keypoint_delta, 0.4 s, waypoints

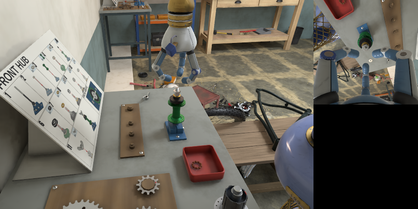R 55 277 575, 0 100 0, -68 0 73, 35, tips 0 -25 133, 22 12 133, -22 13 132. Base. Camera 451, -1 53 85, 100 1 0

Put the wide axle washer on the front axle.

R506492562522501536478501462t500499500i501501500m499501500 B500500500
